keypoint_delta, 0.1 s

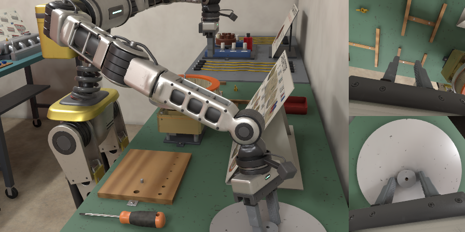R 169 496 660, 19 97 -18, -68 0 -73, 52. L 131 316 1500, 0 100 0, -22 0 -97, 34. Base. Camera 529, -1 36 93, 100 4 0

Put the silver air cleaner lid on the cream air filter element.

R500500500479500478520500522 L500500500 B500500500
